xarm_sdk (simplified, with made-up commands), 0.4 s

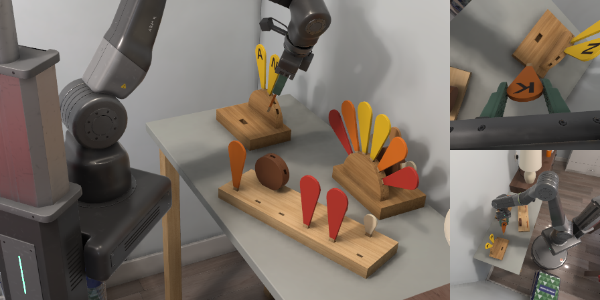R 485 -269 227, 26 35 -90, 95 5 30, 50. Base. Camera -984 -744 934, 79 34 -51, 40 -92 1
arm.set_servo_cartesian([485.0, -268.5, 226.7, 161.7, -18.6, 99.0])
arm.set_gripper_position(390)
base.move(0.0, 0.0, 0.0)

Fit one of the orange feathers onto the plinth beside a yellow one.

arm.set_servo_cartesian([549.7, -268.5, 214.3, 151.4, -4.8, 131.8])
arm.set_gripper_position(313)
